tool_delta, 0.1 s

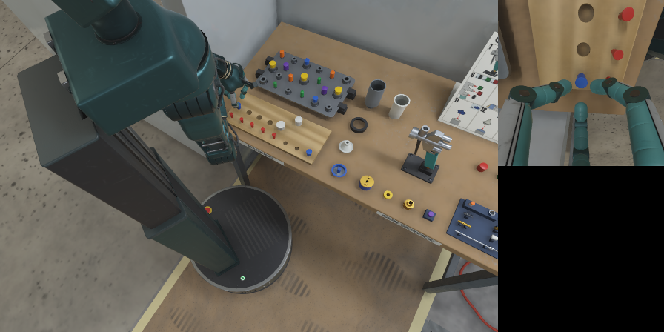R -164 924 717, 1 100 0, -86 1 -51, 29, tips 0 -23 152, 20 11 152, -20 12 152. Base. Camera 981, -11 90 42, 99 13 0

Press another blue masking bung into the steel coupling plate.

R500500510500500500501t500500500i500500500m500500500 B500500500
